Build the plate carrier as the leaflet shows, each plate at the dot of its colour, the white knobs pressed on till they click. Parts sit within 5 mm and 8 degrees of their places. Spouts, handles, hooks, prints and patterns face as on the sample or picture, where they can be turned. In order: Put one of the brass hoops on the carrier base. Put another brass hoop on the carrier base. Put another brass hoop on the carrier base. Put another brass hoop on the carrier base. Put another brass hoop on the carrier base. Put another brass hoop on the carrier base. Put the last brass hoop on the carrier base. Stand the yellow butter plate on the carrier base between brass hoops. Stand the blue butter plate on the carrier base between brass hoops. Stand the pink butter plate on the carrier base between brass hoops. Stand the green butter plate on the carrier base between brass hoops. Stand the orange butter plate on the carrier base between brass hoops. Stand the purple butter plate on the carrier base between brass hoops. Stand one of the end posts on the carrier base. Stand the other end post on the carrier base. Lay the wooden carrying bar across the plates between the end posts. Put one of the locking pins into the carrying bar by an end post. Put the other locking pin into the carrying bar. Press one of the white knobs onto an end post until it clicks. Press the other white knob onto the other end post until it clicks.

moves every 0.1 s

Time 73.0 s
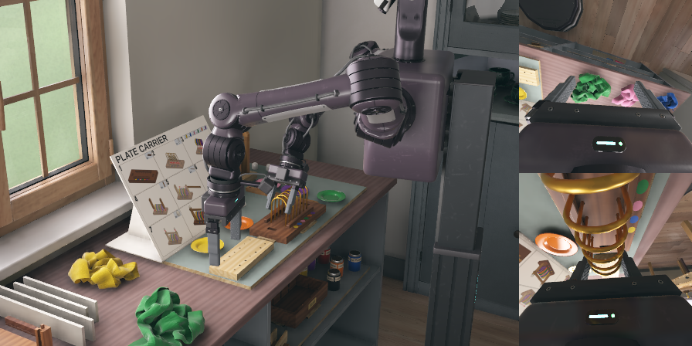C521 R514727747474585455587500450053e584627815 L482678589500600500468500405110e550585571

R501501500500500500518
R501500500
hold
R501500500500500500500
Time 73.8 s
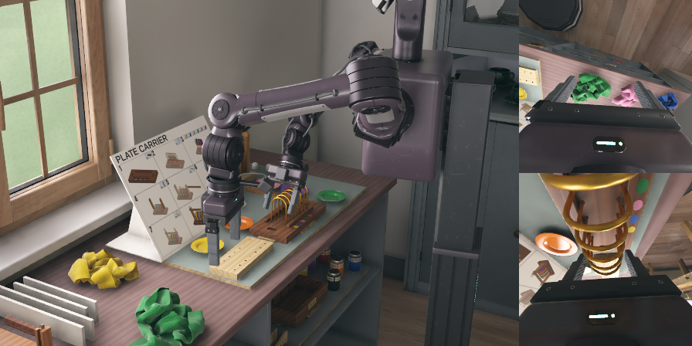C521 R514726747474585455587500450071e585627815 L482678589500600500468500405110e551585571

R501486501
R500479500501498502500
R498474498501495504539
R493473495503490508500
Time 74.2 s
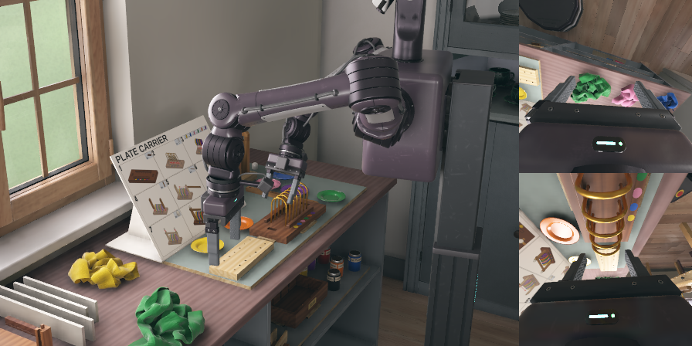C521 R512717746473585455589505455071e588625815 L482678589500600500468500405110e551585571

R488474493505484512500e494488500
R482476490506478517500
R480481488508473520500
R479487487509472521500
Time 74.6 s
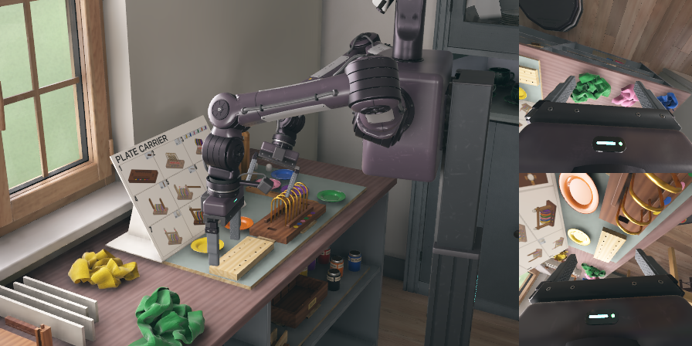C521 R504708742467582453594533491110e584621815 L482678589500600500468500405110e551585571

R478492487509472522500
R479499488510473523500
R479505488511474523500e479501492
R479510488512474523500e476500491
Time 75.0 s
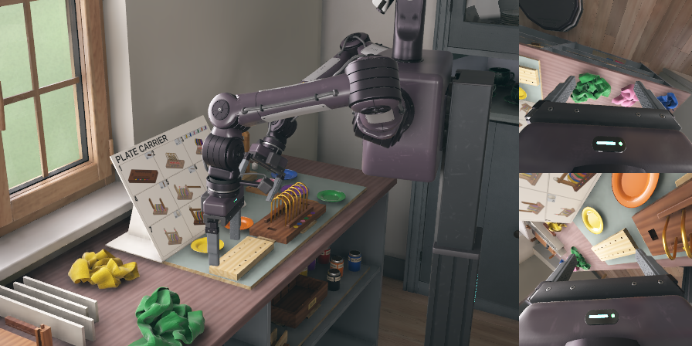C521 R494708736459577451572560534110e577620812 L482678589500600500468500405110e551585571

R478513487513474524500
R479515487514474524500
R480516488514475524500
R479516488514476524500
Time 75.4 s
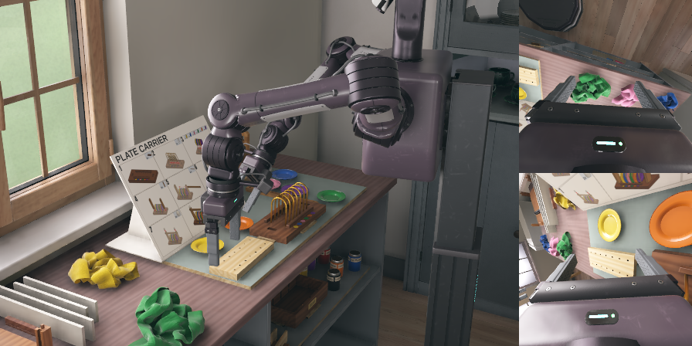C521 R484715730452572450528567569110e566623808 L482678589500600500468500405110e551585571

R479516488515476524500e480516487
R479515488516476524500
R479516488516477524500e480517484
R479515488517478524500e484519485
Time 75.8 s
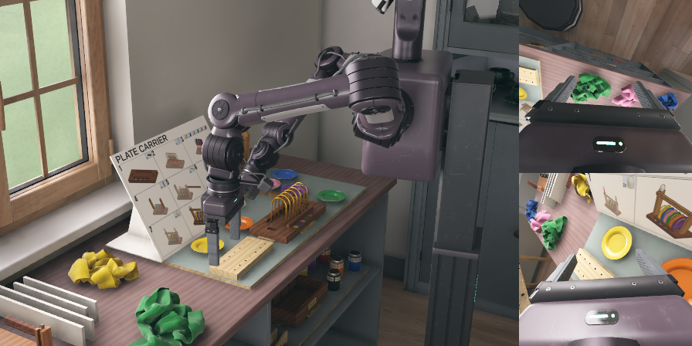C521 R473723725446566449478548585110e557629802 L482678589500600500468500405110e551585571

R480516488518479524500
R480517488517480524500e485520482
R481519489516481522500e485521480
R485518491514485518500e488518482
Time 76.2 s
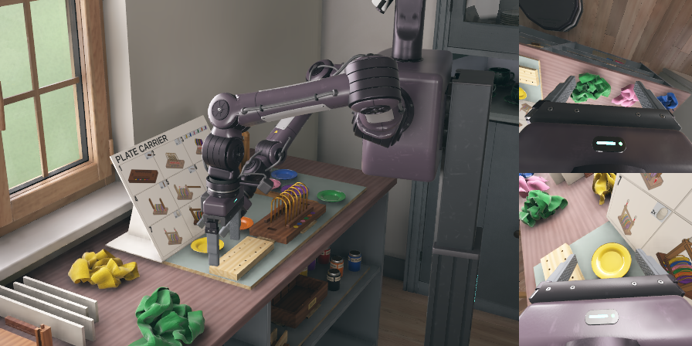C521 R464731719440560448442512581110e550638794 L482678589500600500468500405110e551585571

R490515494511489513500e494519487
R496508497506494507500
R500502500
R501499501
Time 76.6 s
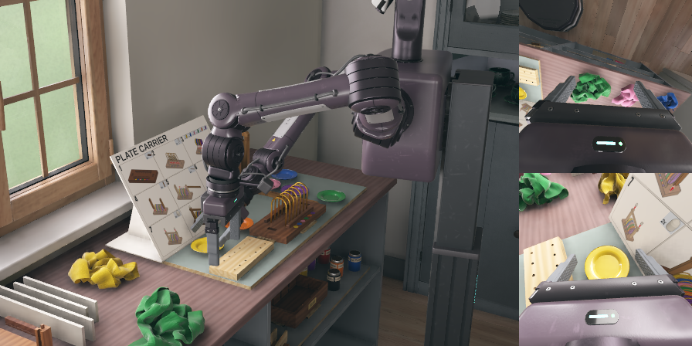C521 R462734718438559448435500576110e549642791 L482678589500600500468500405110e551585571

hold
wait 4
R502501501
R502505502
R503509502
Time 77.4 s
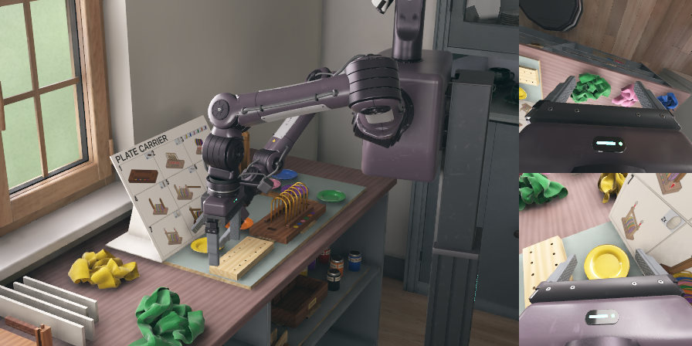C521 R462735718438559448435500576110e549643790 L482678589500600500468500405110e551585571

R503512501
R502512501
R501510501
hold
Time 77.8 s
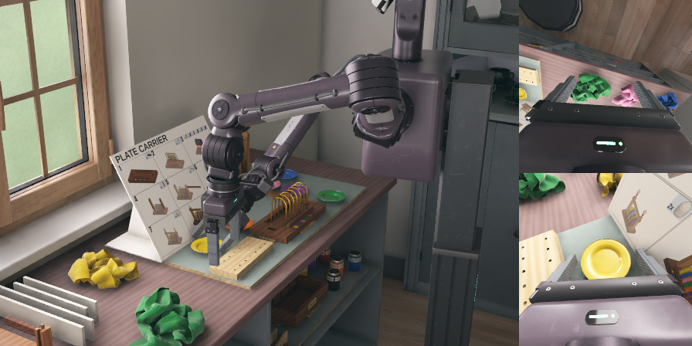C521 R462740719438558448435499576110e549646789 L482678589500600500468500405110e551585571

R502505501500500500479
R500501501499500500500
hold
hold
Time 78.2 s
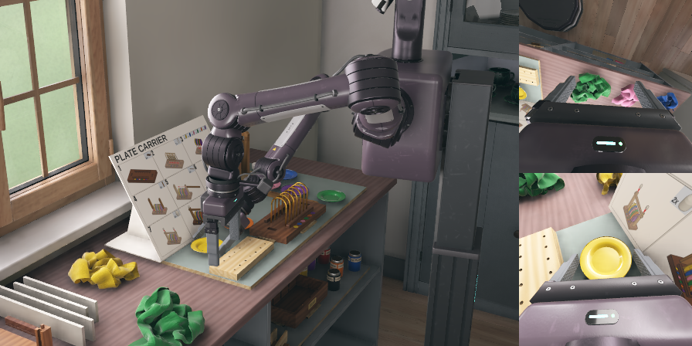C521 R462741719438558448435500576094e549647788 L482678589500600500468500405110e551585571

hold
hold
R501498500
R501498500500500500494
hold
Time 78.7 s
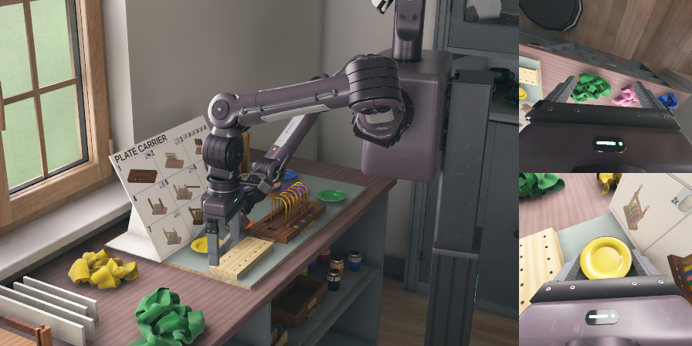C521 R462741719438559448435500576093e549647788 L482678589500600500468500405110e551585571

hold
hold
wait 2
R502494501499501500500
R503488502498502498500
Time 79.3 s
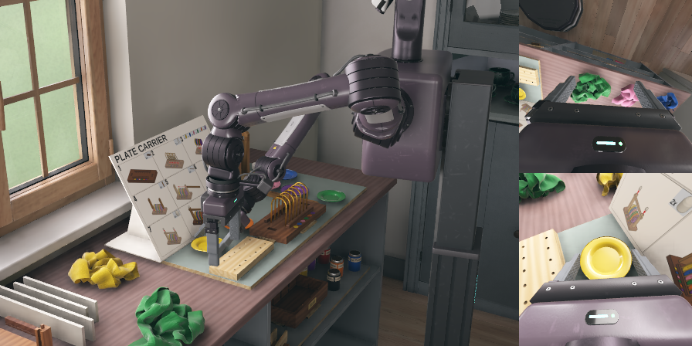C521 R463740719438559448436501577093e549647789 L482678589500600500468500405110e551585571

R507482505495505494500
R512478508490509489500
R519477512485514484500
R523476514481518479500
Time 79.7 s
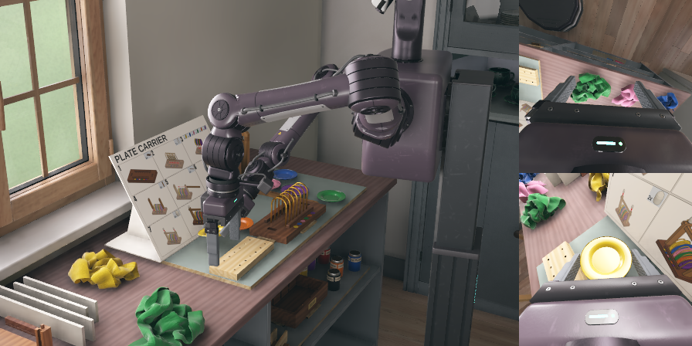C521 R469730723441561447453527584093e555642797 L482678589500600500468500405110e551585571

R525477515480520477500
R525477516480521476500
R525477516480522476500e524488518
R525476516481522476500
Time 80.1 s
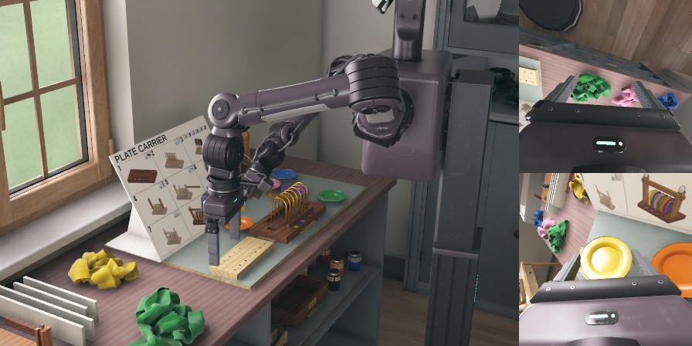C521 R480720730446565447498562578093e567637806 L482678589500600500468500405110e551585571

R525477515481522476500
R525477516482523475500
R525477516482523475500
R525477516483523476500
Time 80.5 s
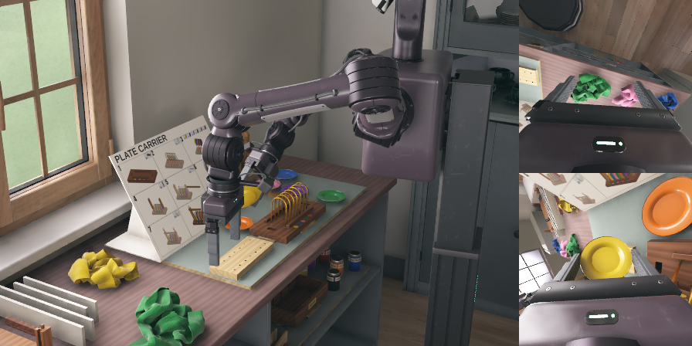C521 R491710736452569446547572550093e580632813 L482678589500600500468500405110e551585571

R526479516484524476500
R526481516484524475500
R525484516484524475500
R524488516485525475500
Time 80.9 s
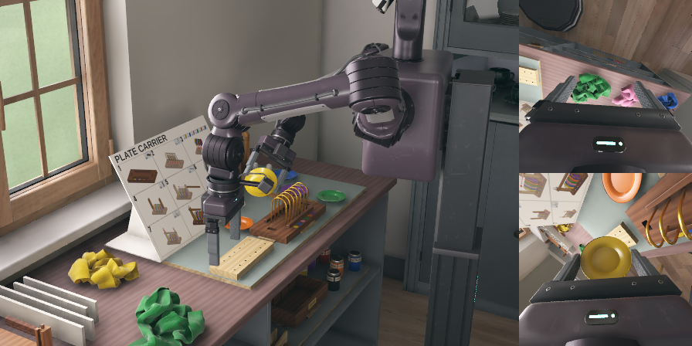C521 R502702743458572445583555509093e592629816 L482678589500600500468500405110e551585571

R525491516486525475500
R525493516486525475500
R524496515487525476500
R523500514489524478500
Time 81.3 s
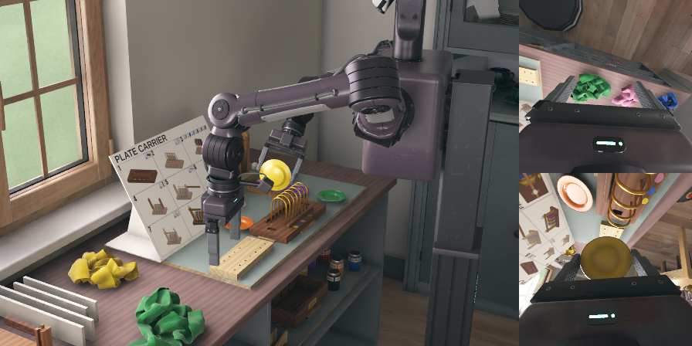C521 R512700750464575445592519466093e603627817 L482678589500600500468500405110e551585571

R518505511491519482500
R513508507494513487500
R507509504497507493500
R503509502e496498501
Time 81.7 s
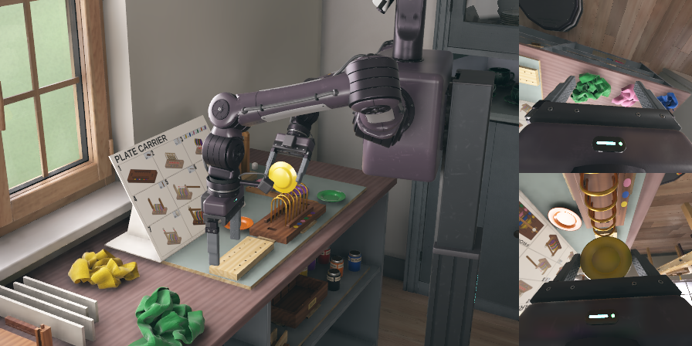C521 R517704753468577445586500449093e607627817 L482678589500600500468500405110e551585571

hold
R501500500
hold
hold
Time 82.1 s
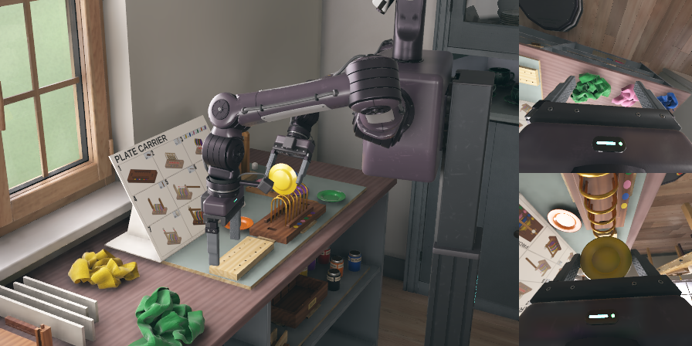C521 R517705753467577445586500450093e606626817 L482678589500600500468500405110e551585571

hold
hold
R501504501
R502508501
R502512501
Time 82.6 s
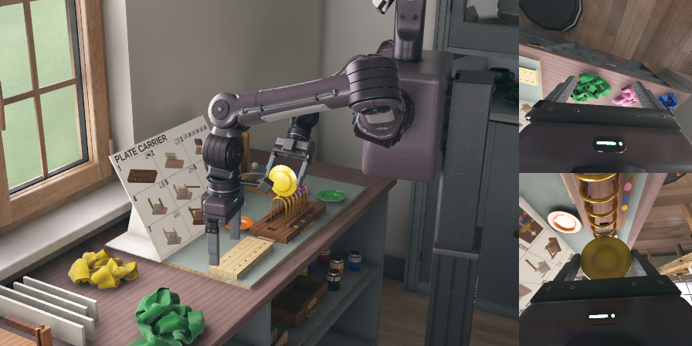C521 R517707753467577445586500450093e606626817 L482678589500600500468500405110e551585571

R501515501
R501521500
R501526500500501500500
R500527499
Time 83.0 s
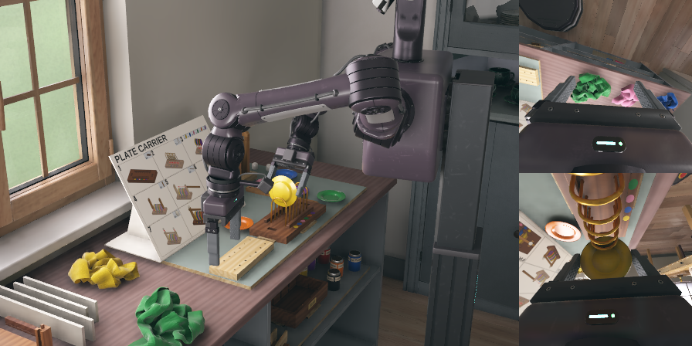C521 R517716753467577445586500449093e603629817 L482678589500600500468500405110e551585571

R500526498
R500521498499500501500
R500514499498500501500
R501510499498500501500
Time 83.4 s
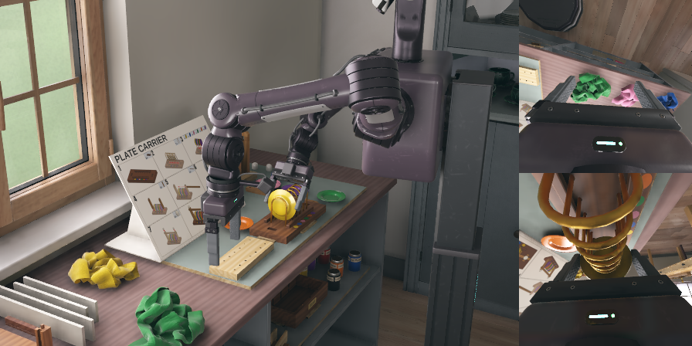C521 R516726752467576444586500449093e599633816 L482678589500600500468500405110e551585571

R501508499
R501504499499500501500
hold
hold
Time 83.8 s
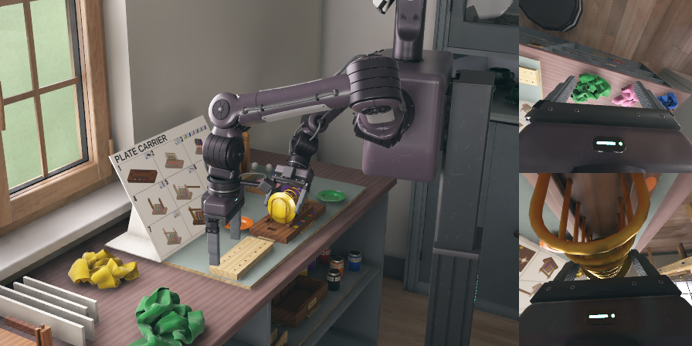C521 R516727752466574442586500449093e599634816 L482678589500600500468500405110e551585571

R501500500500500500500
hold
hold
hold
R501499500
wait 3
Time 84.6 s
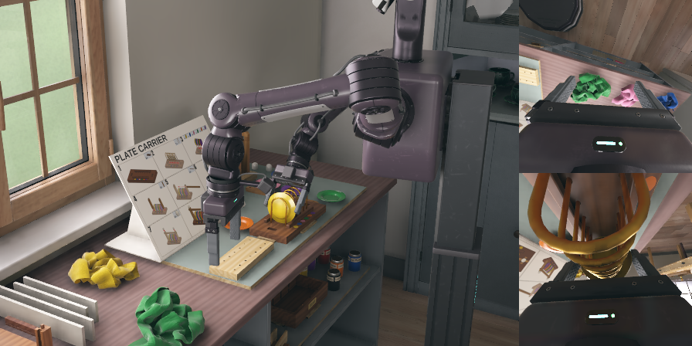C521 R516727751466574442586500449093e599634816 L482678589500600500468500405110e551585571

R501499500500500500517
R501500501
R501501501
hold
R501500500501500500500
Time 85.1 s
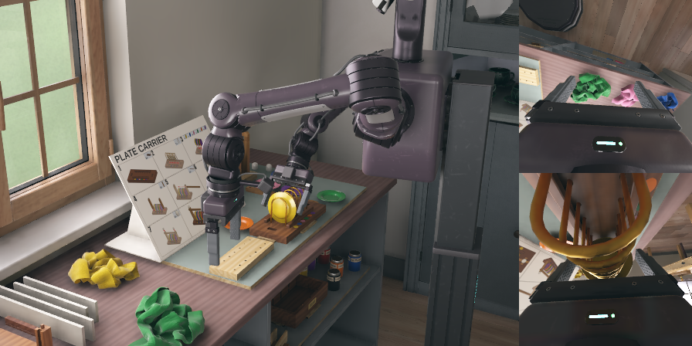C521 R516728752466574442586500449110e599634816 L482678589500600500468500405110e551585571

hold
R501499500500500500500
R503496502
R504490506
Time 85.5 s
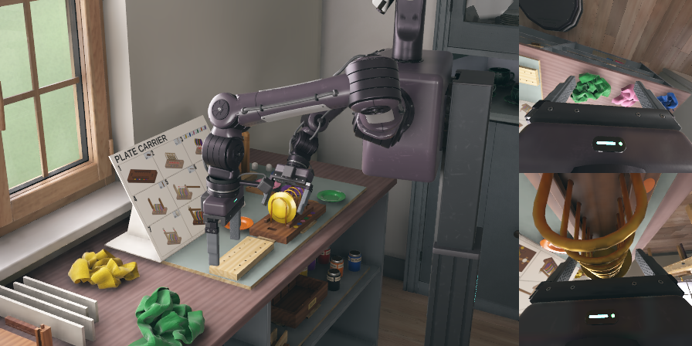C521 R517726752466575443586500449110e599633816 L482678589500600500468500405110e551585571

R505482511501499502500
R505473516503497505500
R505467523506494509500
R504463528509491513500
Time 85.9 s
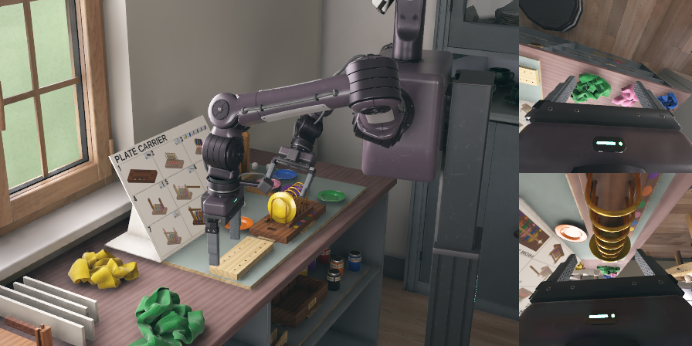C521 R518714761462575446589513455110e609628816 L482678589500600500468500405110e551585571

R503465534512488516500
R501470539514485519500
R501481544517483521500
R500493549520483523500
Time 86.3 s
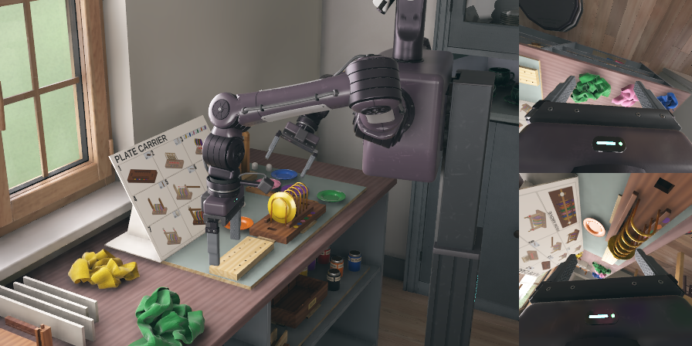C521 R519703779451574454587547484110e622623814 L482678589500600500468500405110e551585571

R501504550522483523500
R502513551524482522500
R501518551525482521500
R501520551526483521500
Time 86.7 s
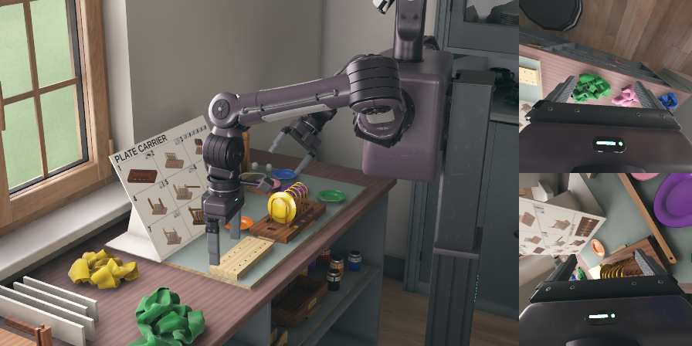C521 R519709802438571466565570528110e628622812 L482678589500600500468500405110e551585571

R502521551528483519500
R502520550529484518500
R502520550529485517500
R502520551530485516500
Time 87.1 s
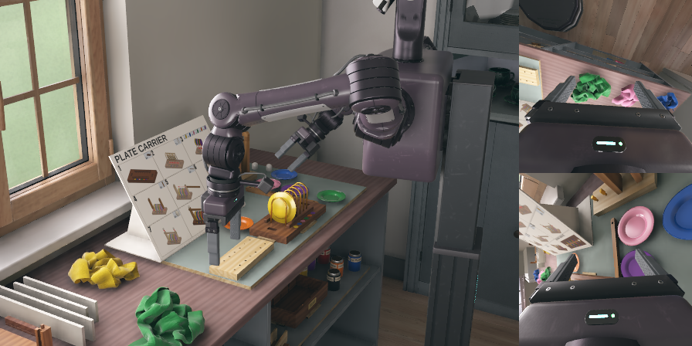C521 R520719825427565479535562571110e626623813 L482678589500600500468500405110e551585571

R501520551532485514500
R501520550532486513500
R502520549531488512500
R502522546530489510500e470521503
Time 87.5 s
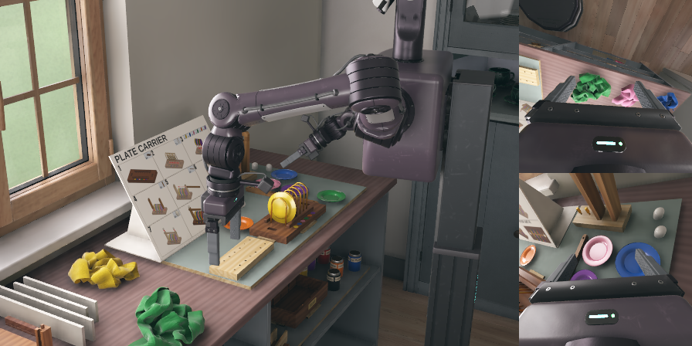C521 R521728847418557493509524597110e617629815 L482678590500600500468500405110e551585571

R502521537525492508500e468524501
R500517526519494506500
R501512514511497503500
hold
